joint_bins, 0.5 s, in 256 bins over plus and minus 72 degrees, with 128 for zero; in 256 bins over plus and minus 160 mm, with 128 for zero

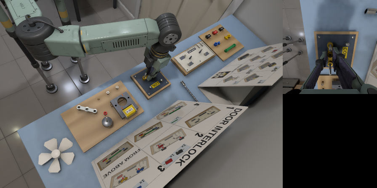R joints -1 102 -85 74 -80 98 -26, 694 376 46, 0 0 -100, 98 21 0, 15. Torso joints 590. Camera 979 96 642, -32 31 -90, 42 89 16

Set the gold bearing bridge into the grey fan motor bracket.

128 127 127 129 127 127 128 60 128
